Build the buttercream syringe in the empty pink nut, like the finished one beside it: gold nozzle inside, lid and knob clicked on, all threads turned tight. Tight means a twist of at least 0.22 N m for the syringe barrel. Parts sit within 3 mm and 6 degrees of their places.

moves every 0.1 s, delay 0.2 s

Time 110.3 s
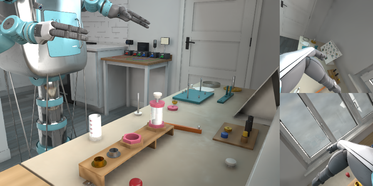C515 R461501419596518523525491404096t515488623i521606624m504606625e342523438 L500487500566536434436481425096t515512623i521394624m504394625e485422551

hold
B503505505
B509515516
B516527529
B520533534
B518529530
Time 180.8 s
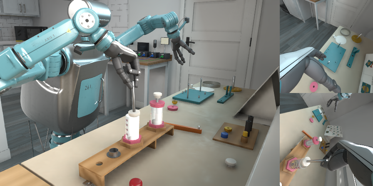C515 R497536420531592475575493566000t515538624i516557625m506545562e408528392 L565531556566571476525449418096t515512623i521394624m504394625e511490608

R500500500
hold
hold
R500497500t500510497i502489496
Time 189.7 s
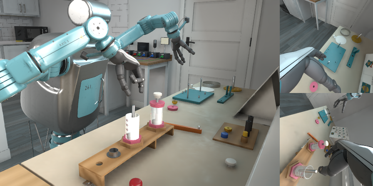C515 R499544432527592473571500570027t515518624i515577626m507544574e417530392 L565531556566571476525449418096t515512623i521394624m504394625e511490608

R524500551499491499500
R524501551500491499500
R523504551500491498500e546498523
R523508550500491498500
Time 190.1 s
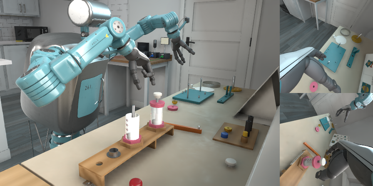C515 R509543454531592475562500579046t515505624i515589625m507544574e441532397 L565531556566571476525449418096t515512623i521394624m504394625e511490608

R523512549500491499500
R523516549500491499500
R522521547499491498500
R521524545499491498500
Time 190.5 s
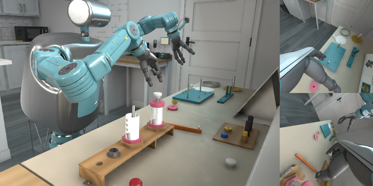C515 R519546476535591479551500586047t515505624i515589625m507544574e460532408 L565531556566571476525449418096t515512623i521394624m504394625e511490608

R520527544500491498500
R520529544500492499500
R520529543500492499500
R520529543500491498500
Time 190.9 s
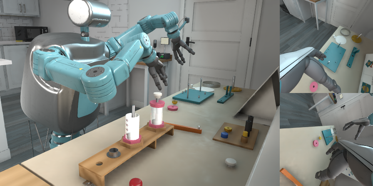C515 R528556496540590483539500592047t515505624i515589625m507544574e473537421 L565531556566572476525449418096t515512623i521394624m504394625e511490608

R521529543500491498500e516511533
R520530543500491499500
R519528540500492499500
R518525536500493498500
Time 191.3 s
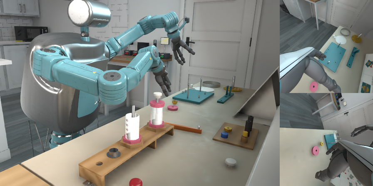C515 R537569515543590488527500596046t515505624i515589625m507544574e481543436 L565531555566572476525449418096t515512623i521394624m504394625e511490608

R514519527500495498500
R509513518500496499500
R505507508
hold
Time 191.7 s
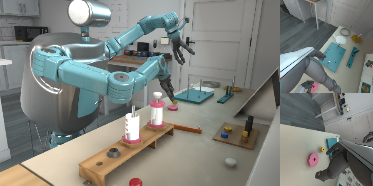C515 R544579530545589491517501598046t515505624i515589625m507544574e485547450 L565531556566572476525449418096t515512623i521394624m504394625e511490608

hold
hold
R500500500
R500501500
R500509500
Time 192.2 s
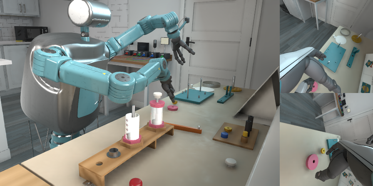C515 R545581533546589492515501599046t515505624i515589625m507544574e485547452 L565531556566571476525449418096t515512623i521394624m504394625e511490608

R500517499
R501520499
R501520499t500502500i500497500
R500519499t500505500i500495500
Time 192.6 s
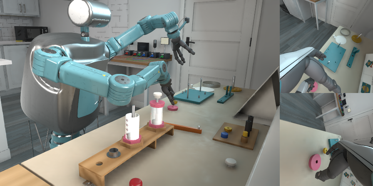C515 R545585533545589492515501599046t515505624i515589625m507544574e485549452 L565531556566572476525449418096t515512623i521394624m504394625e511490608

R500516500i500494500
R500509500t500504500i500495500
Rt500504500i500495500
Ri500495500
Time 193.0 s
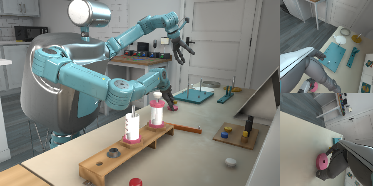C515 R545592532545589492515501599040t515509624i515584625m507544574e483554452 L565531556566572476525449418096t515512623i521394624m504394625e511490608

Rt500504500i500495500
Rt500503500i500495500
Rt500501500i500498500
Rt501508499i501492499m500500498
Rt501515498i501486498m500500497
R500498500t502517498i502484497m500500497
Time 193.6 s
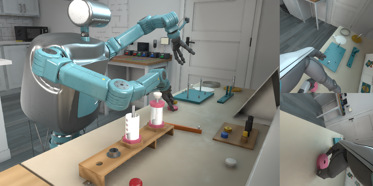C515 R545593532545589492515501599034t515512625i515578625m507544574e483554452 L565531556566572476525449418096t515512623i521394624m504394625e511490608

R500490500t501518498i502482497m500500497
R499481498i502481497m500500497
R496473492500501499500m500500497
R493469484500502499500m500500497e500484482
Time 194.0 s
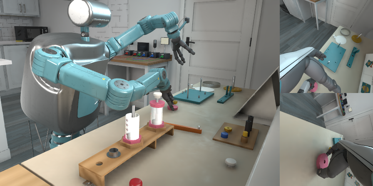C515 R545591532545589492515501599032t515514624i516577625m507544571e483553452 L565531556566572476525449418096t515512623i521394624m504394625e511490608

R489467474500504500500e497483473
R486465467500505501500m500500497e494483468
R484465463500506501500
R483464462500506500500t501519497i502483497m500500497
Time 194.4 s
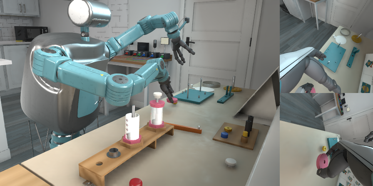C515 R543578526546588491519500598032t515513624i515577625m507544567e483547445 L565531556566571476525449418096t515512623i521394624m504394625e511490608

R483464462500506500500
R483464463500506501500
R484464463500506501500m500501498
R484465462500506501500
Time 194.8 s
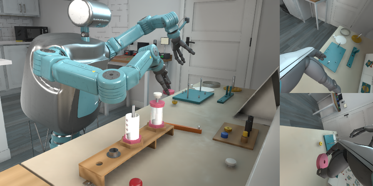C515 R536563510545588487527500596032t515513624i516577625m507544564e479541431 L565531556566571476525449418096t515512623i521394624m504394625e511490609

R483465461500506501500
R483466461499506501500
R482470459499506501500
R481474457500506500500e472485473
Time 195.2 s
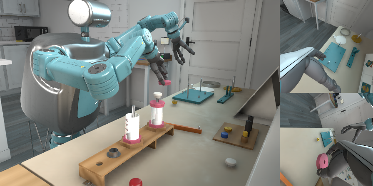C515 R528548493544589484535500594032t515513624i516577625m507545562e472533420 L565531556566571476525449418096t515512623i521394624m504394625e511490609

R480481454500507500500
R480487452500507500500
R479494451500506501500
R479500451500506501500
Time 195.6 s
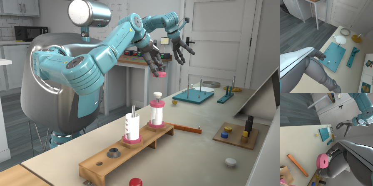C515 R520537475542589480544500590033t515513624i516577625m507545562e460527408 L565531555566571476525449418096t515512623i521394624m504394625e511490609

R479504451499506501500
R479507451499506500500
R478508451500506500500
R478508451500506501500
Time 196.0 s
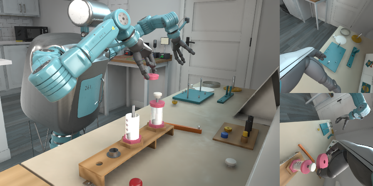C515 R511536453539589476552500586033t515513624i516577625m507545562e443529398 L565531555566572476525449418096t515512623i521394624m504394625e511490609

R479508453500506501500
R481508457500505500500e452495497
R485511466499504500500e459495499
R490514476499503501500e472494501
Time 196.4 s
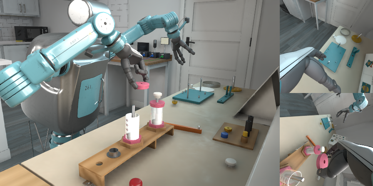C515 R502539433537589473559500581033t515513624i516577625m507545562e420531392 L565531555566572476525449418096t515512623i521394624m504394625e511490609

R496516487500502501500e482498501
R498515495
R499510499
R500504500
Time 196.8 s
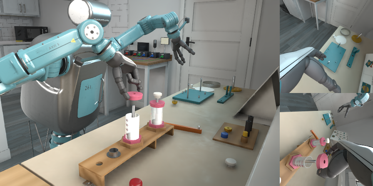C515 R498545422535589471562501578033t515513624i516577625m507545562e407529392 L565531556566572476525449418096t515512623i521394624m504394625e511490609

hold
hold
hold
R500502501
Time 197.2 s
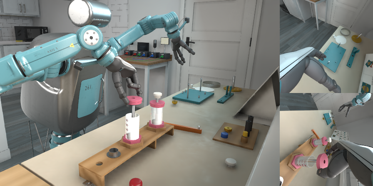C515 R497548421535589471563501578033t515513624i516577625m507545562e405529392 L565531556566571476525449418096t515512623i521394624m504394625e511490609

R500504501500500499500
R500506500
R500506500
R501506501
R500506500
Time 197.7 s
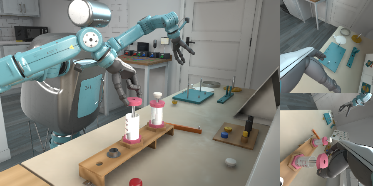C515 R497549421536589471563500578033t515513624i516577625m507545562e404529392 L565531556566572476525449418096t515512623i521394624m504394625e511490608

R500505500
R500505500
R500506500
R499506500
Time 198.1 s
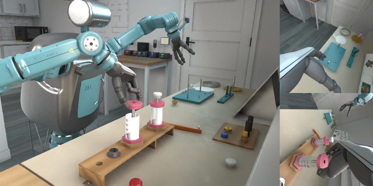C515 R497552422536589471563500578033t515513624i516577625m507545562e403529393 L565531556566572476525449418096t515512623i521394624m504394625e511490608

R499506500
R500506500
R500506499t502518498i501482497
R499505499
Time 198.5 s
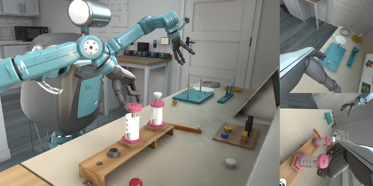C515 R497554422536589471562500578032t515514624i516577625m507545562e402529393 L565531556566572476525449418096t515512623i521394624m504394625e511490608

R499505500
R499505500
R499506499
R499506499
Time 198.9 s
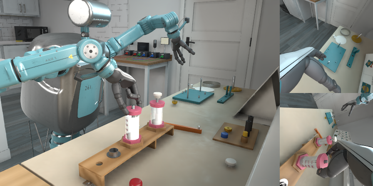C515 R497556421536589471562500578032t516514625i515577626m507545562e401529393 L565531556566572476525449418096t515512623i521394624m504394625e511490608

R500506500
R500506500
R500500500
hold
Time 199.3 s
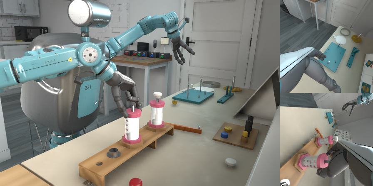C515 R497558421536588471563500578032t515514625i515577626m507545562e400529393 L565531556566571476525449418096t515512623i521394624m504394625e511490608

hold
hold
hold
hold
R500497500
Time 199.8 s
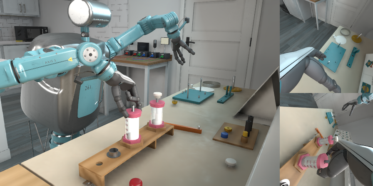C515 R497558421536589471562500578032t515514625i515577626m507545562e400529393 L565531556566572476525449418096t515512623i521394624m504394625e511490608

R500495500
R500496500
R500498500
hold
hold
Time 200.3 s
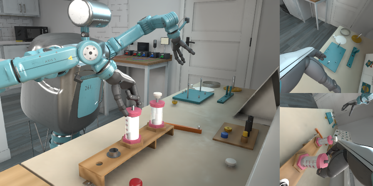C515 R497557421536589471562500578032t516514625i515577626m507545562e401529393 L565531556566572476525449418096t515512623i521394624m504394625e511490608

hold
R499501499500500499500
R499502499
R499503500
R500505500t500518497
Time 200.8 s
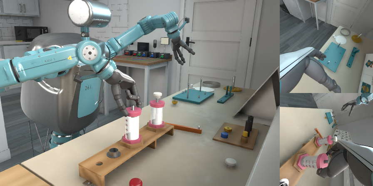C515 R497557421537588471563500578032t516514625i515577626m507545562e400529393 L565531556566572476525449418096t515512623i521394624m504394625e511490608

R500505500
R500505500
R500507500
R500500500
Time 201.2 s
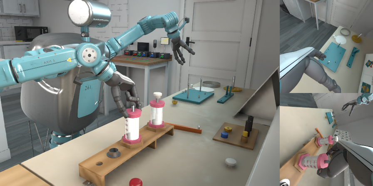C515 R497559421537588471562500578032t514514624i515577626m507545562e400529393 L565531556566571476525449418096t515512623i521394624m504394625e511490608

R500499499
hold
hold
hold
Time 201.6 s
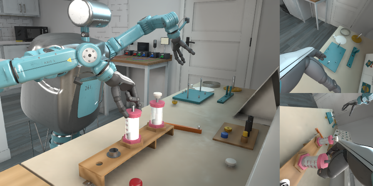C515 R497559421537588471563500578032t514514624i515578626m507545562e400529393 L565531555566572476525449418096t515512623i521394624m504394625e511490608

hold
R500497499
R500494499
R500495500
hold
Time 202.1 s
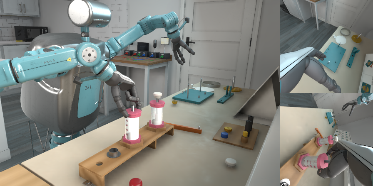C515 R497557421537588471562500578032t514514624i515577626m507545562e400529393 L565531555566572476525449418096t515512623i521394624m504394625e511490608

hold
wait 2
R500500500499500501500
R501500500499500502500
R501500500500500502500
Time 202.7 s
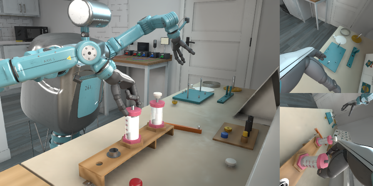C515 R497557421537588471562500578032t514514624i515577626m507545562e400529393 L565531556566572476525449418096t515512623i521394624m504394625e511490608

R500501500500500502500
R500501500499500502500
R501501500499500502500
R501500500500500502500t503517498i502481496
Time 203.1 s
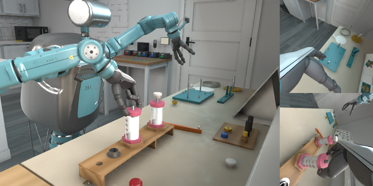C515 R497557421534589470562502578032t514514624i515577626m507545562e402530393 L565531556566572476525449418096t515512623i521394624m504394625e511490608

R500500500500500502500
R500500501500500502500
R501500501499500502500
R501501500499500502500
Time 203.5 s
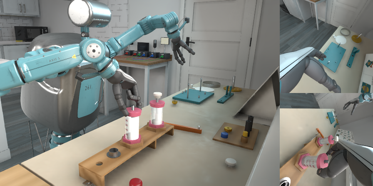C515 R497557421532590470562504578032t516514624i515577625m507545562e404530392 L565531556566572476525449418096t515512623i521394624m504394625e511490608

R500501500500500502500t500518497
R500500500500501502500
R500500500499500502500
R501501500499500502500
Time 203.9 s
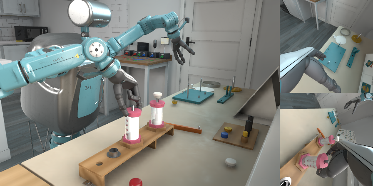C515 R497558421529591469562507578033t516513624i515577625m507545562e406531392 L565531556566572476525449418096t515512623i521394624m504394625e511490608

R500503500
R500504500
R499504500
R499502500501500499500
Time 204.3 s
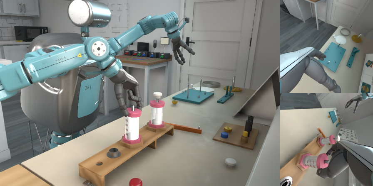C515 R497558421527591468562509578033t516513624i515577625m507545562e408532392 L565531556566572476525449418096t515512623i521394624m504394625e511490608

R499501500501500498500
R500501500501500498500
R500501500501500498500
R499502499501500498500
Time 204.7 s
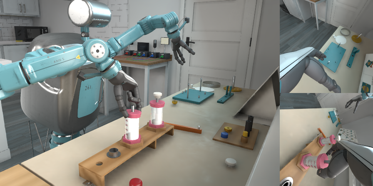C515 R497559421528591469562507578033t515513624i515577625m507545562e406531392 L565531556566571476525449418096t515512623i521394624m504394625e511490608

R499502499501500498500
R499502499501500498500
R500500500500500500500
hold
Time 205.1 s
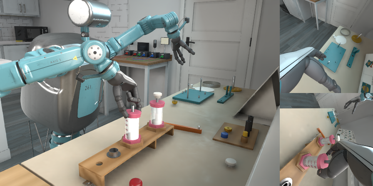C515 R497559421531590470563505578032t514513624i515577625m507545562e404531392 L565531556566571476525449418096t515512623i521394624m504394625e511490608

R501501500500500500500
hold
hold
hold
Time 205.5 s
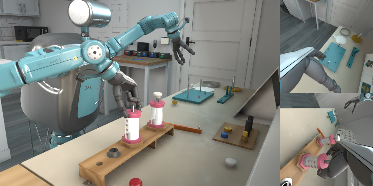C515 R497559421531590470563505578033t514513624i515577625m507545562e404531392 L565531556566572476525449418096t515512623i521394624m504394625e511490608

R500500500501500499500t502511499i501489498
R500500500501501499500t500502500i500498500
Rt500499500i500501500
R500499500t500498500i500501500
R500493499501500500500t500498500i500501500
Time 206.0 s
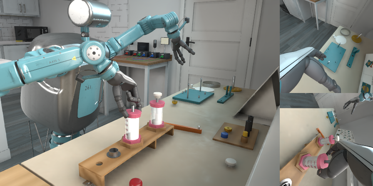C515 R497559421531590470563504577033t514513624i515577625m507545562e403530393 L565531556566572476525449418096t515512623i521394624m504394625e511490608

R500486499502499500500t501504500i500497500m500499512
R500482500502499499500t502512499i501490499m500499510
R500482499502499499500t502518498i501484497m500500505
R498486497t502519497i502483496m500500497
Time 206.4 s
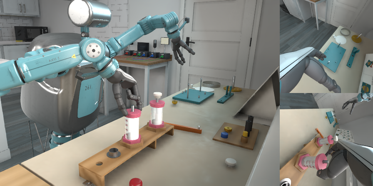C515 R497556421531591471563503577035t514511624i515579625m507544564e404530392 L565531555566572476525449418096t515512623i521394624m504394625e511490608

R496491494502500500500t500498501i499502501m500500503
R494495492502500500500t499497502i499503503
R494498492t499497502i499503503
R496500495t499503500i499497500
